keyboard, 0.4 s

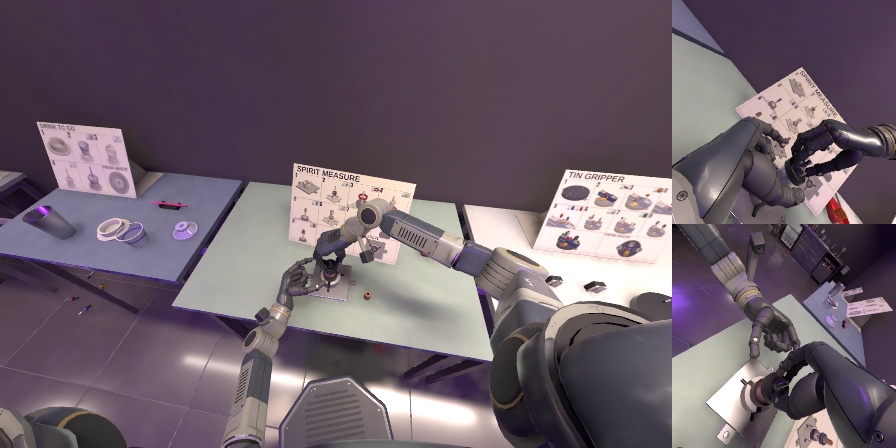R -18 611 356, 1 100 0, -100 1 -4, 20, tips 15 30 124, 24 64 125, 6 64 125, -10 42 57, -22 42 51. L -65 619 330, 88 0 48, 48 0 -88, 51, tips 15 -2 124, 15 -91 126, 7 -44 74, -10 -40 66, -21 -39 59. Base. Head -9 50. Camera 730, 0 76 64, 100 0 0

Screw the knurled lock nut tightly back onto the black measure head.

R> a1 e40 x15
